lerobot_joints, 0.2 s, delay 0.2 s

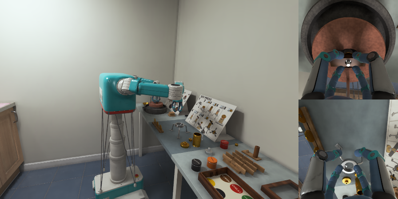R joints 69 62 -62 104 88 -92 120, 458 -271 164, 0 -1 -100, 44 -90 0, 40, tips 0 -27 123, 27 0 123, 0 27 123, -27 0 123. L joints 73 50 -72 88 -95 84 9, 513 231 111, 1 0 -100, 73 -69 1, 29, tips 0 21 123, 21 0 122, 0 -21 122, -21 0 122. Torso joints 478. Base. Camera -238 -1237 532, 40 89 -23, 91 -41 2
{"right_j1.pos": 69.2, "right_j2.pos": 61.7, "right_j3.pos": -61.5, "right_j4.pos": 104.1, "right_j5.pos": 87.8, "right_j6.pos": -92.1, "right_j7.pos": 119.7, "right_grip.pos": 32, "right_thumb_x.pos": 0.0, "right_thumb_y.pos": -26.7, "right_thumb_z.pos": 123.2, "right_index_x.pos": 26.8, "right_index_y.pos": 0.0, "right_index_z.pos": 123.3, "right_middle_x.pos": 0.0, "right_middle_y.pos": 26.8, "right_middle_z.pos": 123.2, "right_ring_x.pos": -26.5, "right_ring_y.pos": 0.0, "right_ring_z.pos": 123.3, "left_j1.pos": 73.2, "left_j2.pos": 50.2, "left_j3.pos": -71.6, "left_j4.pos": 88.0, "left_j5.pos": -95.1, "left_j6.pos": 83.6, "left_j7.pos": 8.7, "left_grip.pos": 23, "left_thumb_x.pos": 0.0, "left_thumb_y.pos": 21.2, "left_thumb_z.pos": 122.6, "left_index_x.pos": 21.4, "left_index_y.pos": 0.0, "left_index_z.pos": 122.0, "left_middle_x.pos": 0.0, "left_middle_y.pos": -21.0, "left_middle_z.pos": 122.2, "left_ring_x.pos": -21.4, "left_ring_y.pos": 0.0, "left_ring_z.pos": 122.3, "t1.pos": 478.3, "forward.pos": 0.0, "left.pos": 0.0, "turn_left.pos": 0.0}

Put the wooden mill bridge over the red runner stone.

{"right_j1.pos": 69.3, "right_j2.pos": 61.7, "right_j3.pos": -61.5, "right_j4.pos": 104.1, "right_j5.pos": 87.8, "right_j6.pos": -92.1, "right_j7.pos": 119.7, "right_grip.pos": 32, "right_thumb_x.pos": 0.0, "right_thumb_y.pos": -26.6, "right_thumb_z.pos": 123.2, "right_index_x.pos": 26.9, "right_index_y.pos": 0.0, "right_index_z.pos": 123.5, "right_middle_x.pos": 0.0, "right_middle_y.pos": 27.1, "right_middle_z.pos": 123.3, "right_ring_x.pos": -27.2, "right_ring_y.pos": 0.0, "right_ring_z.pos": 123.2, "left_j1.pos": 73.2, "left_j2.pos": 49.9, "left_j3.pos": -71.8, "left_j4.pos": 87.9, "left_j5.pos": -95.2, "left_j6.pos": 83.6, "left_j7.pos": 5.2, "left_grip.pos": 11, "left_thumb_x.pos": 0.0, "left_thumb_y.pos": 10.6, "left_thumb_z.pos": 117.7, "left_index_x.pos": 9.3, "left_index_y.pos": 3.0, "left_index_z.pos": 117.0, "left_middle_x.pos": 0.0, "left_middle_y.pos": -6.8, "left_middle_z.pos": 115.7, "left_ring_x.pos": -7.4, "left_ring_y.pos": 3.0, "left_ring_z.pos": 116.3, "t1.pos": 478.2, "forward.pos": 0.0, "left.pos": 0.0, "turn_left.pos": 0.0}
